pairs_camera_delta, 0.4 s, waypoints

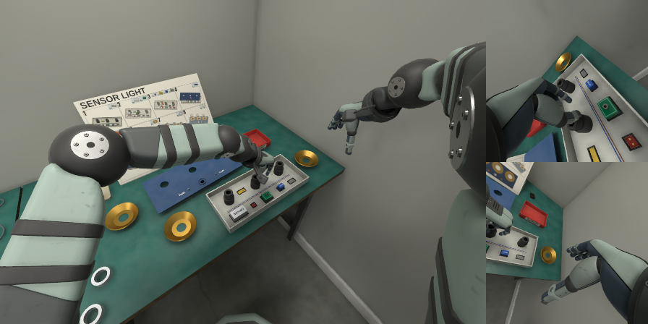R 245 -62 482, 0 70 71, -6 -71 70, 81, tips 13 -10 103, 18 89 104, 3 90 105, -11 90 102. L 71 46 639, 1 70 72, -71 51 -49, 10, tips 13 -24 104, 13 -56 105, 5 -37 63, -8 -34 56. Base. Head -3 45. Camera 558, 0 -70 -71

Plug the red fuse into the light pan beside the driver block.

R: position x=+0 y=+0 z=+0 | L: position x=-165 y=+11 z=-23 rotation rx=-0.3 ry=-10.9 rz=-10.5 grip=+2 thumb thumb_x=+0 thumb_y=+2 thumb_z=+0 index index_x=+0 index_y=-1 index_z=+0 middle middle_x=+0 middle_y=+0 middle_z=+1 ring ring_x=+0 ring_y=+0 ring_z=+0 | base forward=+0 left=+0 turn_left=+0.0
